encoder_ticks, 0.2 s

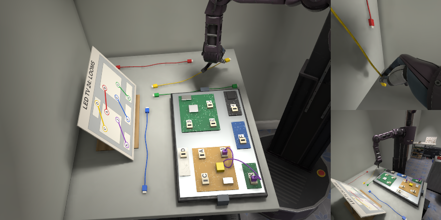R joints 34 85 -112 92 81 -66 131, 8 -474 81, -49 42 -77, -65 -76 0, 0, tips 13 33 105, 14 45 106, 6 38 53, -8 36 47, -18 35 43. Torso joints 844. Base. Camera 1019 -71 1040, -50 -38 -78, -55 83 -6
2440,3010,772,3090,2972,1303,3541,0,13,33,105,14,45,106,6,38,53,-8,36,47,-18,35,43,844,0,0,2048

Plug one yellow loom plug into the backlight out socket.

2447,3012,766,3092,2971,1303,3541,0,15,55,96,18,23,96,6,37,54,-8,35,47,-18,34,43,871,0,0,2048
